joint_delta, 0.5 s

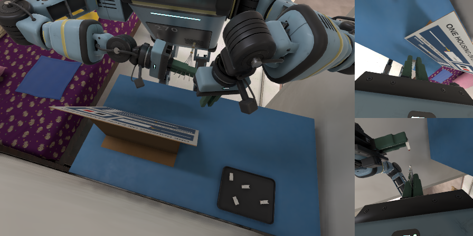R joints -51 146 85 128 59 -9 -53, 386 95 280, 4 98 -20, -1 -20 -98, 1. L joints 138 41 -81 105 112 -96 90, 476 152 277, 0 -19 -98, 38 -91 17, 10. Torso joints 338. Base. Camera 738 126 699, -42 -9 -90, -21 98 0

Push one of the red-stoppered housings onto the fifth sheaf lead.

R500500500500500500500499 L511476511530518509528490 B500500500
